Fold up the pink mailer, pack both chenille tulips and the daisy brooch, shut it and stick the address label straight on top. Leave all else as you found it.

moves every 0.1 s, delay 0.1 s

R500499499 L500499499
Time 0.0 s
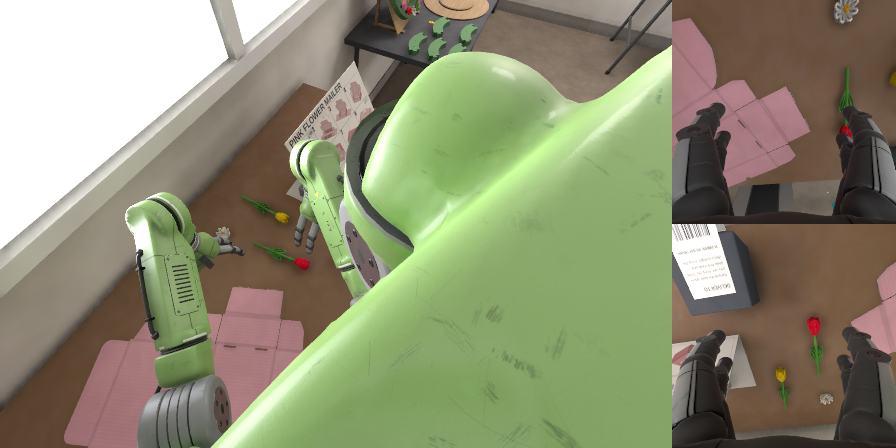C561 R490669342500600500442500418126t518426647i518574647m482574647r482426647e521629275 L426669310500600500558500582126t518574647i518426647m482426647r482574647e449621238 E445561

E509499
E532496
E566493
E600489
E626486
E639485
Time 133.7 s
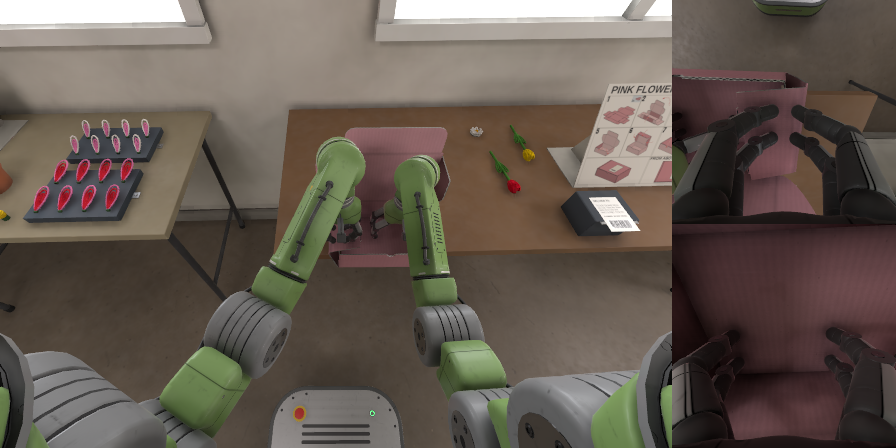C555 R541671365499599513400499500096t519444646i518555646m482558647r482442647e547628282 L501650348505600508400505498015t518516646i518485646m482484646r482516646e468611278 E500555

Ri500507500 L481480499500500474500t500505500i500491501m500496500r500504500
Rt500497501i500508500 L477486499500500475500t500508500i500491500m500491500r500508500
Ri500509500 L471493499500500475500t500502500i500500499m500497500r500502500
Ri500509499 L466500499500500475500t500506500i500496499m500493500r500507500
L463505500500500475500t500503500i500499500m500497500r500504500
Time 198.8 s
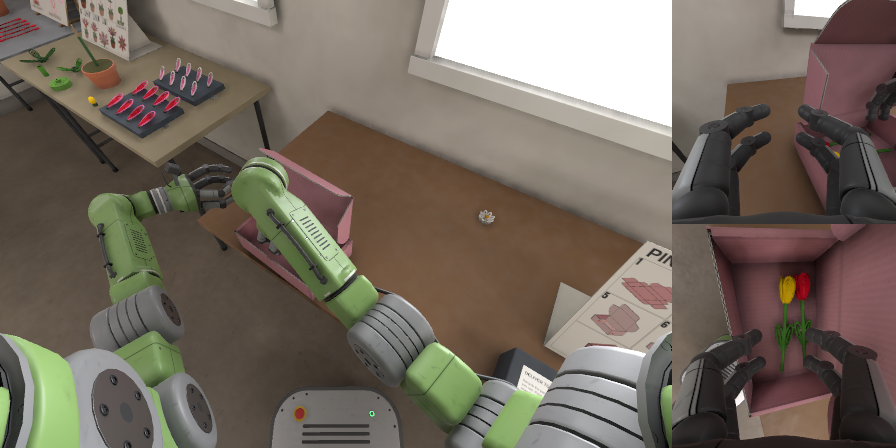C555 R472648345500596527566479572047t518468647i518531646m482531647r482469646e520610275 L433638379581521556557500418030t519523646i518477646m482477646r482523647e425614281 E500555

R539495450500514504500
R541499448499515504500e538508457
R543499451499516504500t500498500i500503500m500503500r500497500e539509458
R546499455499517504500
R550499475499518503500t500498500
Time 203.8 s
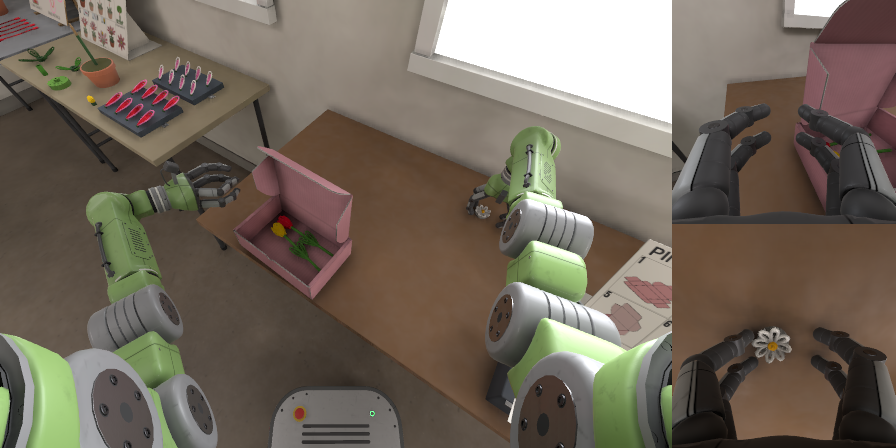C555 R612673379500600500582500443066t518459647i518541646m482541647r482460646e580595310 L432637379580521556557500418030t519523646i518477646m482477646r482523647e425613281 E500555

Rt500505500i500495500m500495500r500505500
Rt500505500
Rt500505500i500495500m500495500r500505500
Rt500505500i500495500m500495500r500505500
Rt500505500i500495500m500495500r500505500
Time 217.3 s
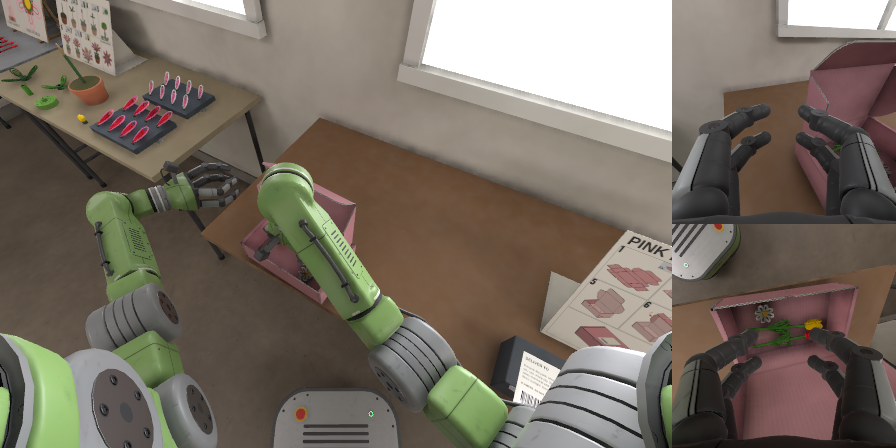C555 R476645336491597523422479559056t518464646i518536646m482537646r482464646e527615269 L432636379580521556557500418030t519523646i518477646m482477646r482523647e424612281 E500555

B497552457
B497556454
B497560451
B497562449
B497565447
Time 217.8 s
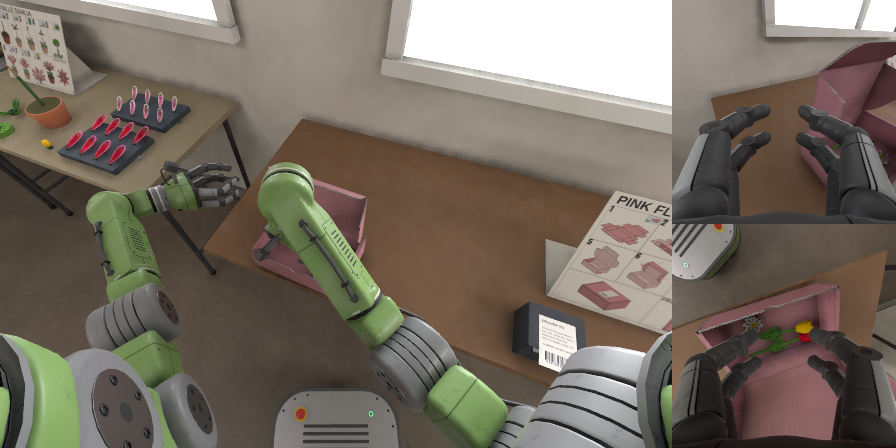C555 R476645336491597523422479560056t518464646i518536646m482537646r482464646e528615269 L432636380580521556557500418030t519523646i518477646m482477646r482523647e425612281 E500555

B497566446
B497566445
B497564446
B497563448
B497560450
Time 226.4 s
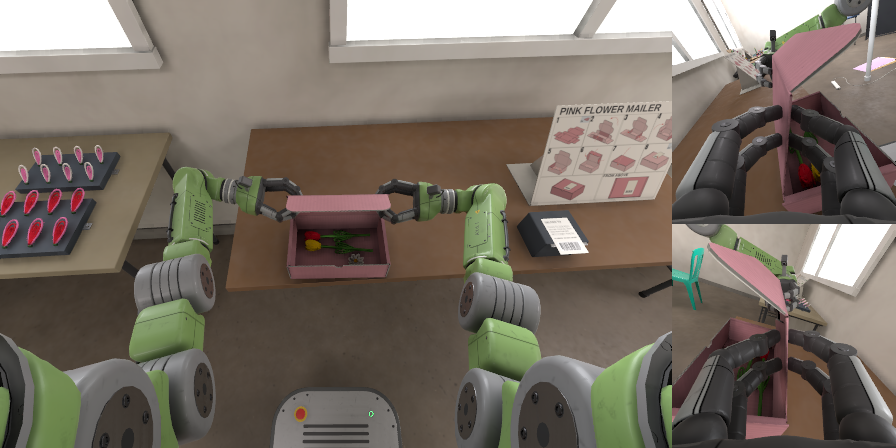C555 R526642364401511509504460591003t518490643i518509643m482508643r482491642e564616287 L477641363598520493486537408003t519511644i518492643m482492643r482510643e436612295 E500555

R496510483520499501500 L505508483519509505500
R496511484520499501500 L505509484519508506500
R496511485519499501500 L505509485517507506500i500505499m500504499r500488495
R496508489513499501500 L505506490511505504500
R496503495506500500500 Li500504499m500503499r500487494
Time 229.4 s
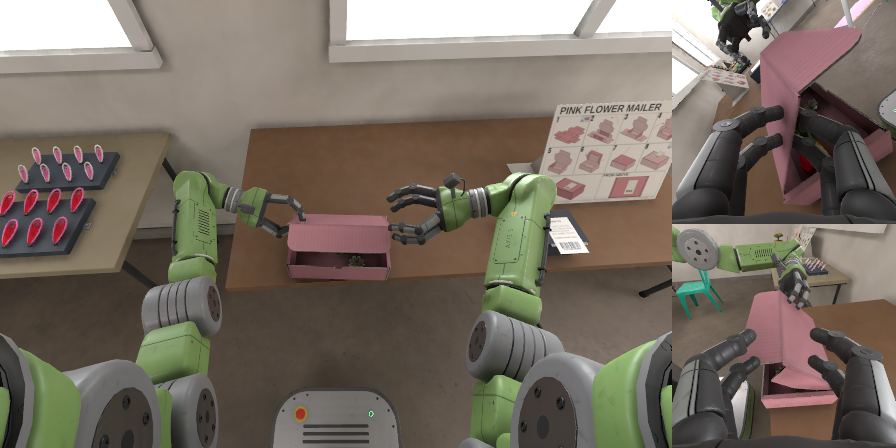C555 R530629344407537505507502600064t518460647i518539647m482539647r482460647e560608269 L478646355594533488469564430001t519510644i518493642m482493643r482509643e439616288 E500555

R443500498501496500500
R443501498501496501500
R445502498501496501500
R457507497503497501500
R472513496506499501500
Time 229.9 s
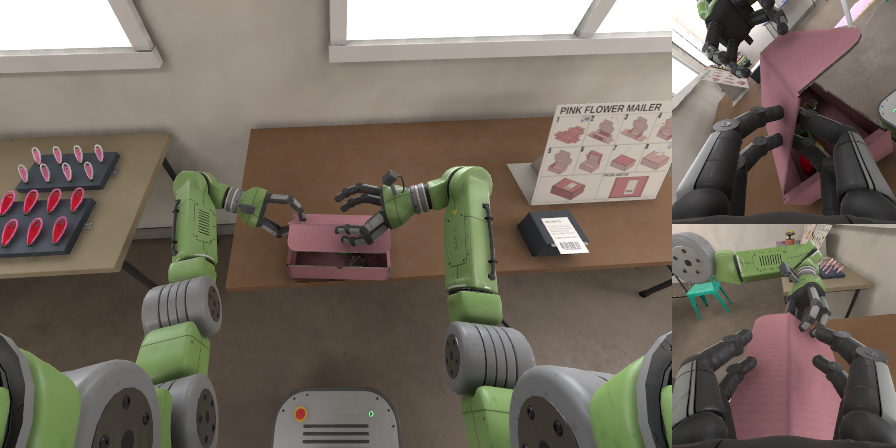C555 R502629344407538497499504600070t518457647i518543646m482543646r482458647e552612268 L478646355594533488469564430001t519510644i518493642m482493643r482509643e439616288 E500555

R486517496507500501500 L500500498502500502500
R493518497507500500500 L501501497503500502500
R498517497509500500500 L501502496505500501500
R500517497511501501500t500502500i500497500m500498500r500502500 L500503495506500501500
R501516494514501501500t500507499i500489499m500489499r500511499 L500504494508500502500r500460467
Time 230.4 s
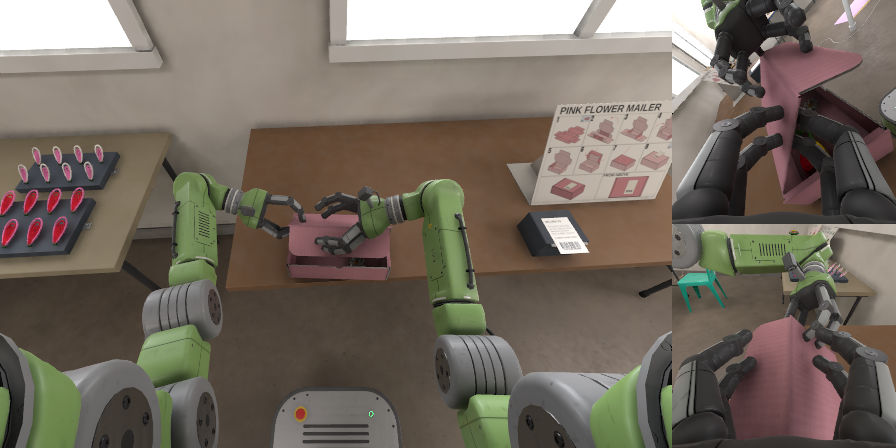C555 R493637342407538500497492600070t518457647i518543646m482543646r482457647e550616265 L478647354594533490469566432001t519510644i518493642m482493643r482509643e439618286 E500555

R500513492518500500500t500517497i500476496m500476496r500525496 L500504493508500502500
R500512492520500500500t500528493i500462489m500461489r500540489 L501505494507501501500
R500510495520500501500t500498501i500505501m500505501r500500501 L501504495505501501500
R501512500518500501500t500488503m500513503r500490502 L500503497504500501500
R501513503516500500500t500490504i500516506m500509503r500490503 L500502498504500502500
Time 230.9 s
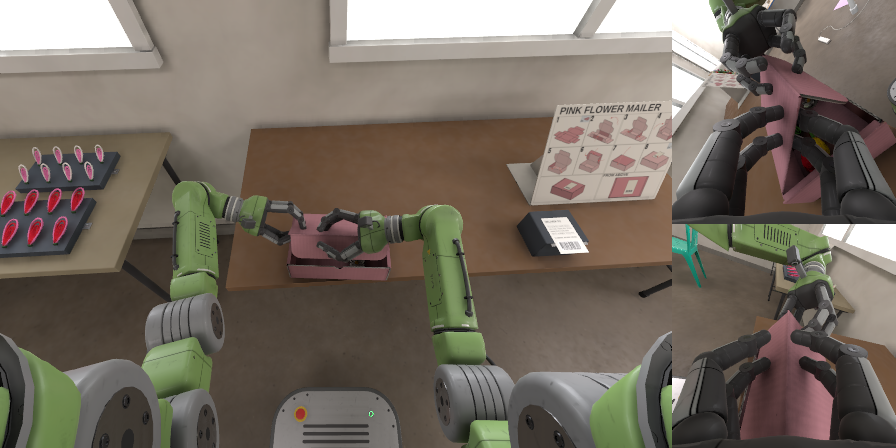C555 R493644340407535512498463593020t518479643i518514641m482525644r482476644e550622256 L479650352594535493468574441001t519510644i518493642m482493643r482509643e440621282 E500555

R500512503514500500500t500498500i500506501m500505501r500494501 L500503496505500502500
R500513498513500500500t500502500m500498500 L501505495507500501500
R500515495512500501500r500500501 L501507493510500501500
R500516494509500502500t500502500i500497500m500497500r500499500 L501509492511501501500
R500513495501499502500t500504500i500496500m500495499r500500499 L501510493511501501500i500531480r500460466
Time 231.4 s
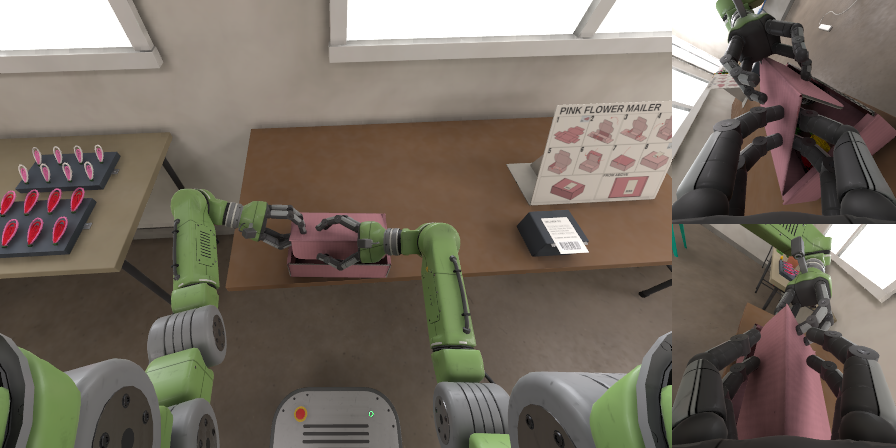C555 R494650340407532520498441581050t518467647i518533646m482535647r482462647e550626251 L478652351593536499469581450001t519511644i518494642m482493642r482509643e441624277 E500555

R499509496493499501500t500508498i500488497m500487497r500514497 L501509494510501501500
R499504499493499501500t500520494i500472490m500471490r500533491 L501506495506501501500
Rt500530488i500459480m500458480r500549481
Rt500523490i500468484m500461482r500543482e500508501
Rt500484505i500522508m500505502r500498502e500509500 Le500498502
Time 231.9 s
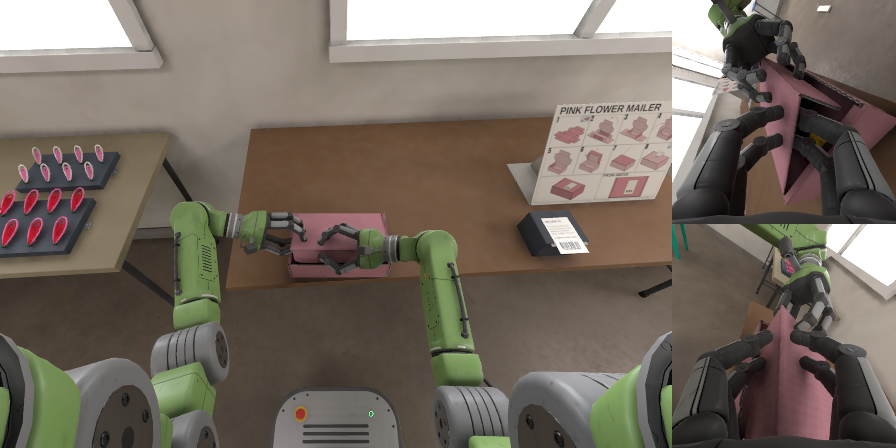C555 R493654339407532519498444583004t518487641i518507638m482525645r482473645e550627250 L478656349593536504468587462001t519510644i518493643m482493642r482509643e442628272 E500555

R501500499t500480507m500506502
Rm500507503r500497503
Rm500505502
Rm500501501
Rm500498499
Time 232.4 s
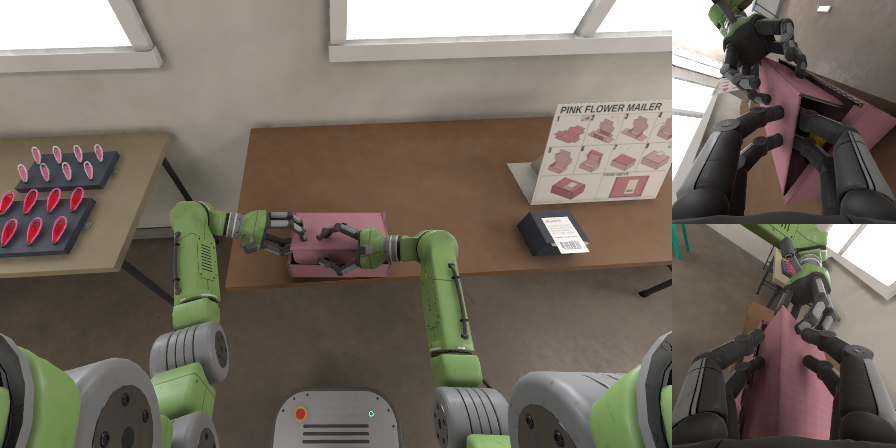C555 R493653339407531519498444583040t518471646i518528646m482531647r482467647e550629250 L478655349593536504468587462001t519510644i518493643m482493642r482509643e442627272 E500555

Rr500504500
R500501499503500501500t500496500i500504500m500502499r500500499 L500500498
R501505496509501501500 L500500497
R501507495511502501500 L500500497t500477487i500528483m500528483r500463470
R501505496507501500500 L499499497t500479488i500525485m500526485r500465472
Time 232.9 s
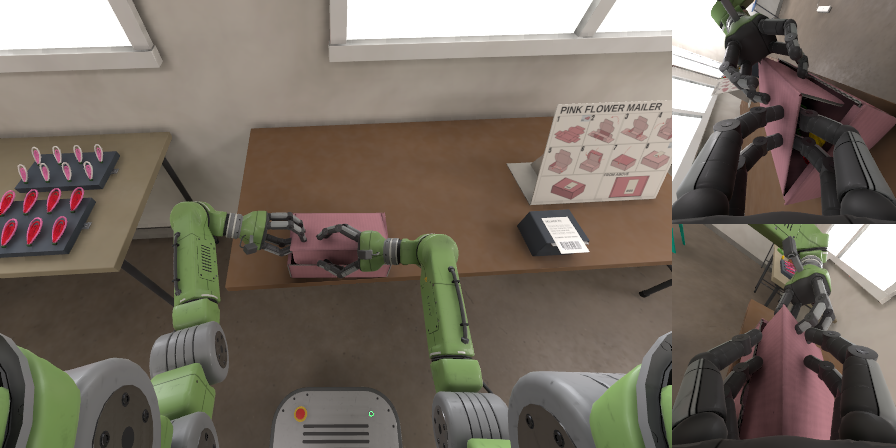C555 R494654338407530521498440580047t518468646i518531646m482532647r482466647e550629248 L478655348593536504468587462001t519510644i518493643m482493642r482509643e442627272 E500555

R501503499503500500500 L499498498500501501500t500488494i500515493m500515493r500478487
R501502501501500501500 L499498500t500499499i500502499m500502499r500497499
L497497500t500501500i500499500m500499500r500501500
L494498499t500501500i500498500m500498500
L488499498
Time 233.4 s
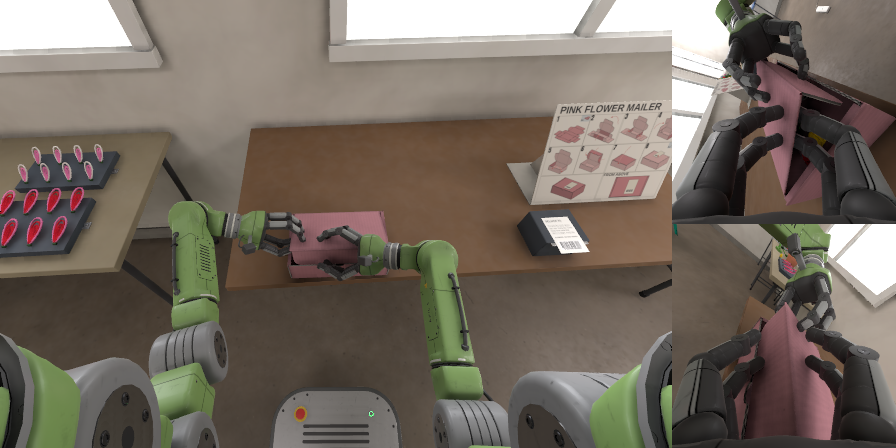C555 R494655338407529524500435576049t518467646i518532646m482534647r482468647e550630246 L477655348593536504468587462005t519513645i518492643m482492643r482512645e442627272 E500555

Rr500499500 L481501498t500500499r500499499
Rr500498500 L476502498t500499499r500498499
Rm500498500 L474502498i500502499r500498499
Rm500497500 L473502498t500499500r500499500
L473500498i500499500m500498500r500501500
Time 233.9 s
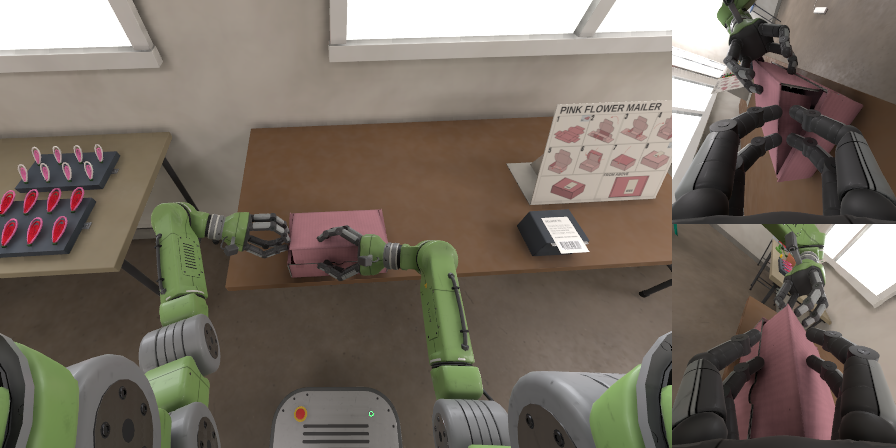C555 R494655338407528524500435576049t518467646i518532646m482535647r482467646e550630246 L466656347593536504467587462006t519513644i518491643m482491643r482511644e438625274 E500555

Rm500497500 L477499499t500502501i500494502m500495502r500504501
L488499499t500504502i500493503m500494503r500506502
Lt500505502i500493503m500494503r500505502
Rm500497499 Lm500496502r500504502
Li500497501m500497501
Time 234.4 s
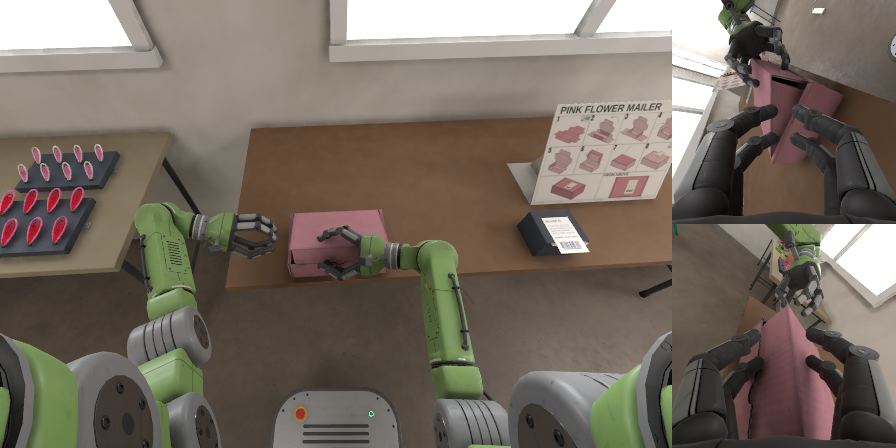C555 R494655338407529524500435576049t518467646i518532646m482534647r482467646e550630246 L459656347593536503467587462016t519516646i518484646m482485646r482516646e435623276 E500555

Rm500496499
R500500499499500500500
R500500500493499500500m500496500 L498498500
R500499500486497500500 L495496501
R501499500482496499500 L494494501
R501499500480496499500 L494493501
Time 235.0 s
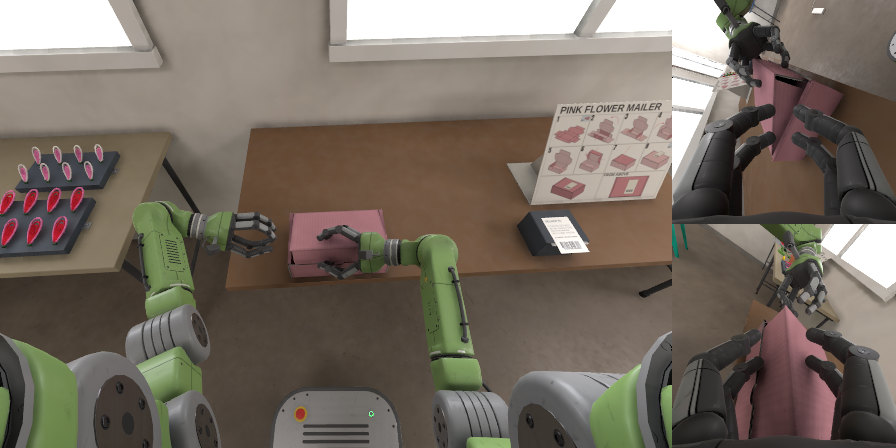C555 R494655338407531518498445584049t518467646i518532646m482533646r482467646e550630249 L458655348593537503467587462019t519517646i518483646m482483646r482517646e434623277 E500555

R500500500480498499500 L495493501
R500500499480499499500t500497500i500503500m500499500r500498500 L496492502
R500501498480499499500m500501500 L498491502
R500501498480500499500m500501500 L498491502
R500501499480500498500m500501500 L498491502
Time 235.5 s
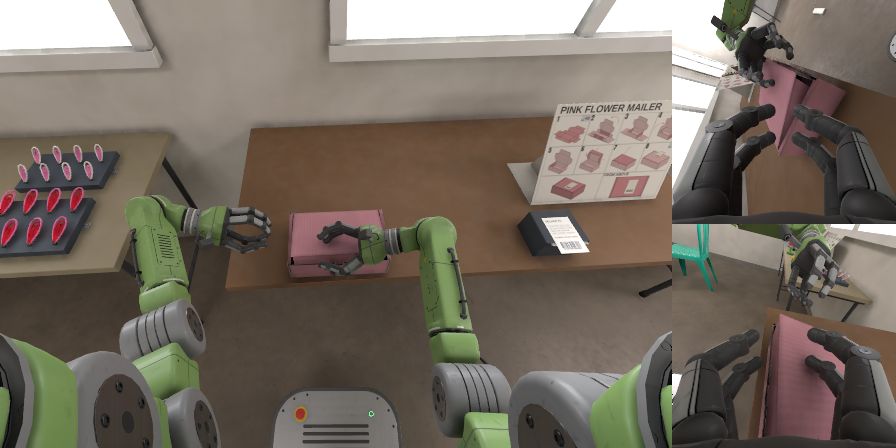C555 R494655337407536503494478597054t518465646i518535646m482534647r482465646e550626258 L455651349593537503467587462019t519517646i518483646m482483646r482517646e433620278 E500555

R500501499481500497500 L498490503
R499501500481499495500 L499488503
R499503500482499493500t500497500i500503500m500501499r500497500 L499486503
R499503501482499493500m500501499 L500486504
R499503501482499493500m500502500 L500486504
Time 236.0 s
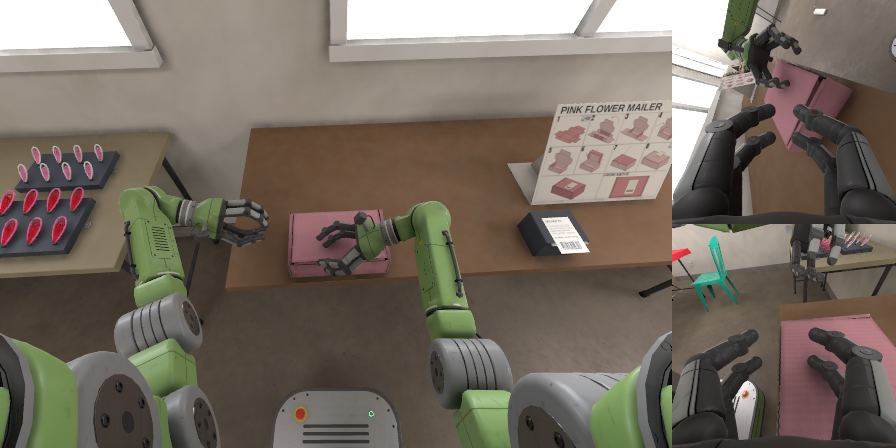C555 R494657337410542489494512599057t518463646i518536646m482537646r482464646e550622266 L454646351593537503467587462019t519517646i518483646m482483646r482517646e432618280 E500555

R500501501488500495500 L500490502
hold
L501499499
hold
hold
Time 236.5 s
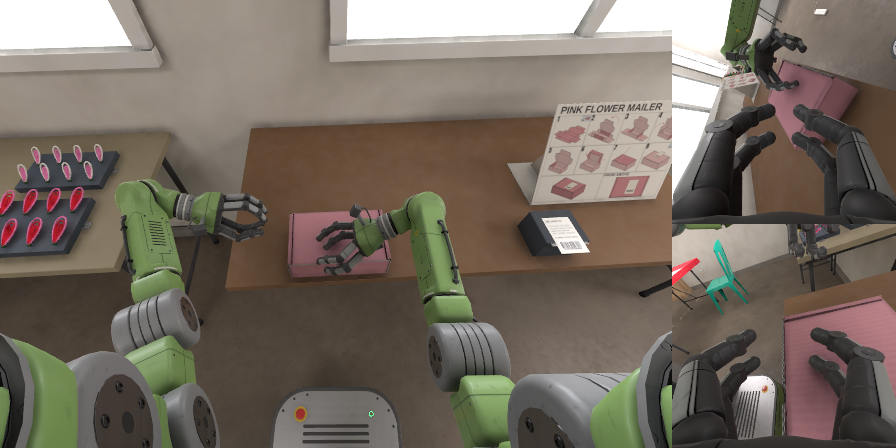C555 R494657337412545483495526597060t518462646i518538646m482538647r482462646e549619271 L454643352593537503467587462019t519517646i518482646m482483646r482517646e431616281 E500555

hold
hold
R501499499
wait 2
R501499499
hold
R503490497
R508471492
R517457489
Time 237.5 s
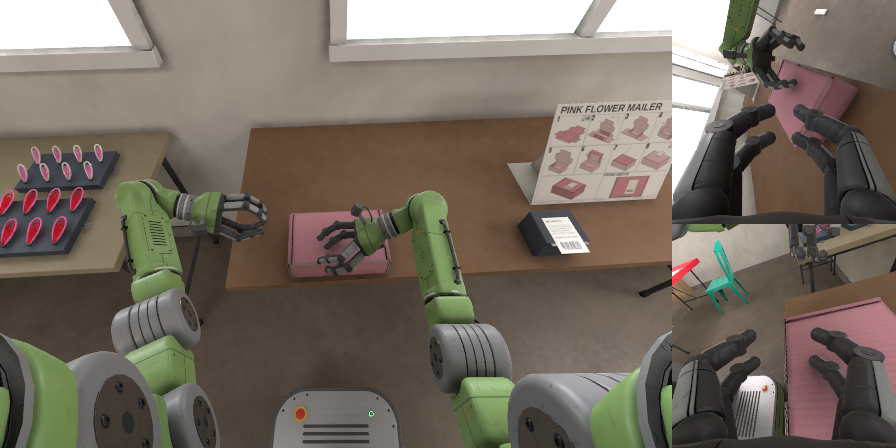C555 R494654337412545483495526597060t518462646i518538646m482538647r482462646e550619270 L454643352593537503467587462019t519517646i518482646m482483646r482517646e431616281 E500555

R526454489502500499500
R537464493505501496500e507488491 Le500499501
R550479499510503493500e509496491 Le500498501
R560492504513505491500t500501500i500499500m500499500r500501500
R563498506515506490500t500509499i500487499m500487498r500513498
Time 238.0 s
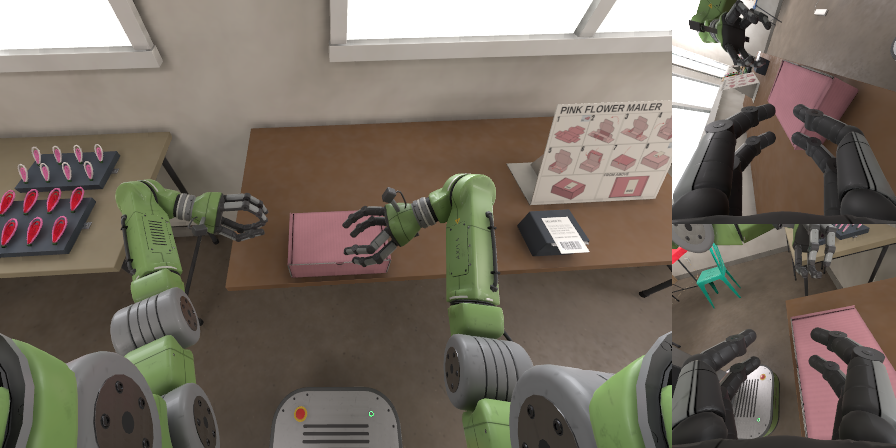C555 R513638334415553492501515599060t518462646i518538646m482538647r482462646e553613264 L454643352593537503467587462019t519517646i518482646m482483646r482517646e431615281 E500555

R563500507516506489500t500501500i500499500m500498500r500502500
R563502507516506488500t500508500i500489499m500489499r500511499
R564502506516506488500t500500501i500502501m500502501r500498501
R564502506516506488500 L500499499
R563502507516506488500
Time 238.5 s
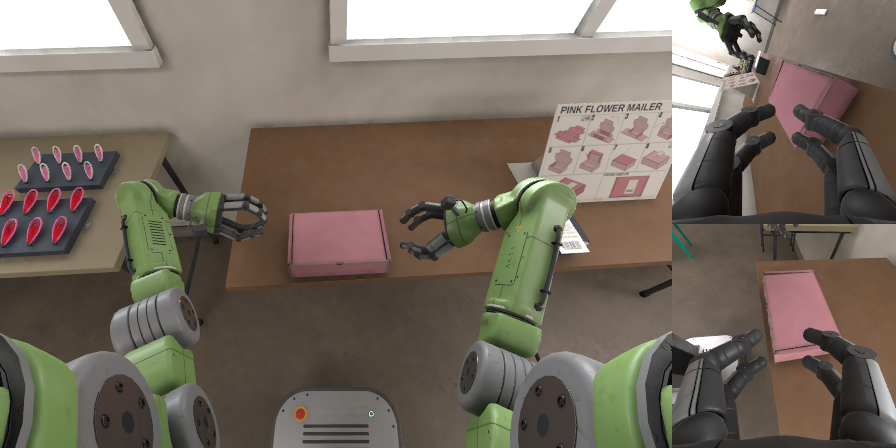C555 R545638339427566518512486598046t518468646i518530646m482530646r482470646e557613260 L454643352593537503467587462019t519517646i518482646m482483646r482517646e431615281 E500555

R563502507517506488500
R563503505517507488500t500502500i500497500m500497500r500503500
R563505501517507488500t500510498i500485497m500485497r500515497
R563508496517507488500t500503499i500495499m500495499r500505499
R562510491517507488500t500499500i500501500m500501500r500498500
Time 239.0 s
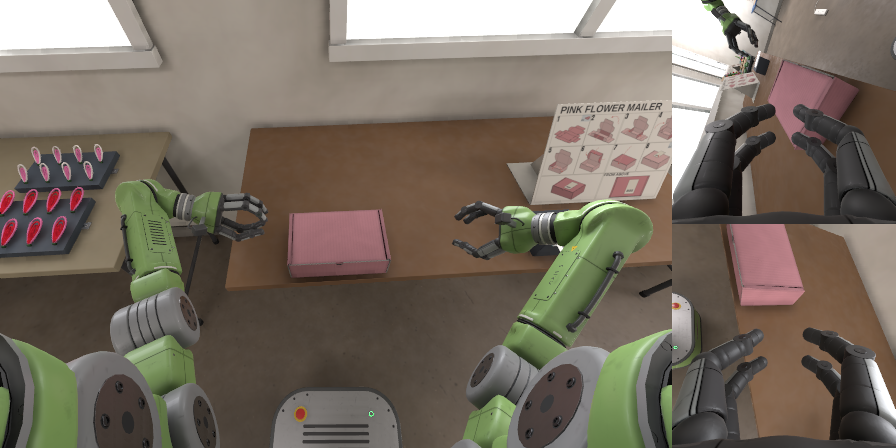C555 R574640342442570543517459590043t518470646i518529646m482529646r482471646e563618259 L454643352593537503467587462019t519517646i518482646m482483646r482517646e431615281 E500555

R561513487516507488500t500498501i500504501m500504501r500495501
R561514484516507488500i500502501r500498501
R560515483517507488500r500500501
R560515483517508488500t500501500
R561515483517508488500
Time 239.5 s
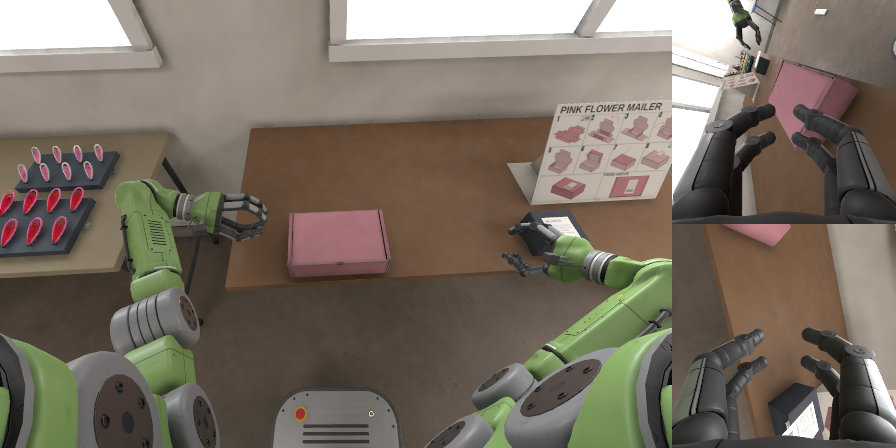C555 R609647336464561570515430569041t518472646i518528646m482528646r482472646e567626254 L454643352593537503467587462019t519517646i518482646m482483646r482517646e431615281 E500555

R561514483516507488500t500508498i500488497m500488497r500512497
R561515483516507488500t500501500i500499500m500499500r500502500
R561515483517508488500t500507498i500490497m500490498r500511497
R560515483517508488500t500515495i500479493m500480493r500521492
R560515483516508488500t500500501i500501501m500501501r500500501
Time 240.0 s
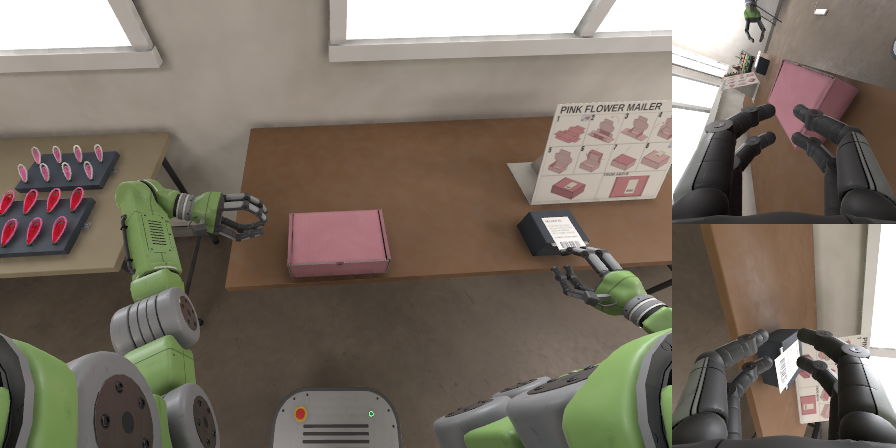C555 R640654329483543589506411545028t518477645i518521645m482521645r482480645e576631252 L454643352593537503467587462019t519517646i518482646m482483646r482517646e431615281 E500555

R550512486513507490500t500508498i500489497m500489497r500511497
R528507492507505494500t500492504i500512505m500512505r500487505
hold
hold
Ri500505501
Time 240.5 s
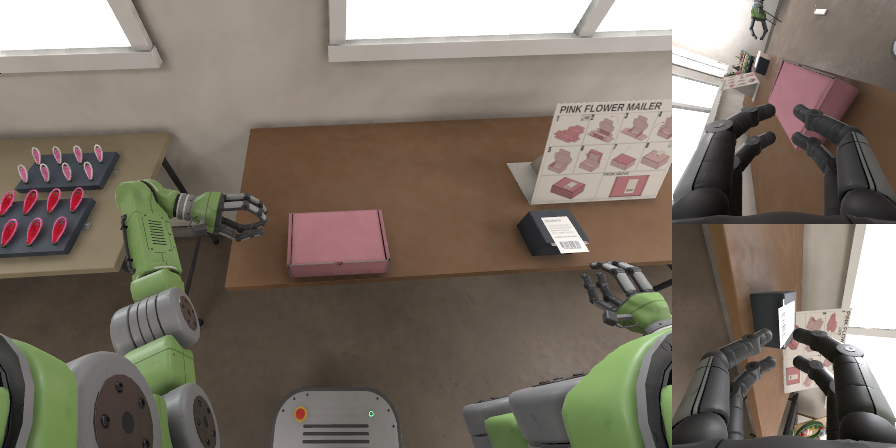C555 R656658325493531595499405531022t518480646i518518646m482518646r482482646e585631251 L454643352593537503467587462019t519517646i518482646m482483646r482517646e430615281 E500555

hold
R500499499
R499499499
hold
hold
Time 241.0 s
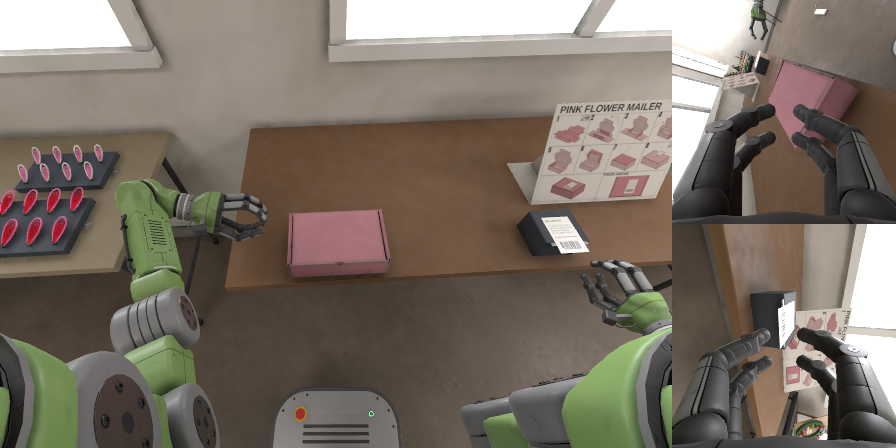C555 R656658325494531595498405531030t518477647i518523647m482523647r482477647e585631250 L454643352593537503467587462019t519517646i518482646m482483646r482517646e431615281 E500555

hold
R499507511e503492505 Le500495500
R499514524e506492510
R499517530
R499516528
R499509523
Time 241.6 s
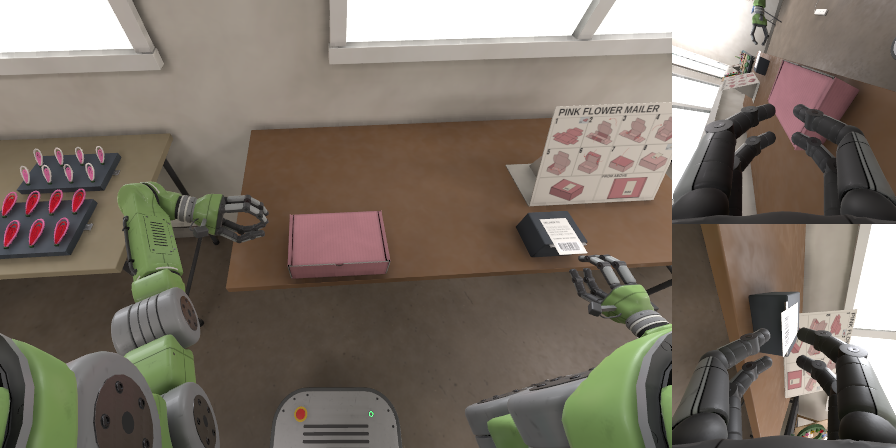C555 R656664333494531595498405531030t518477647i518523647m482523647r482477647e587631254 L454645352593537503467587462019t519517646i518482646m482483646r482517646e431616282 E500555

R499504518
R499500515
R498500514
R498499509
hold
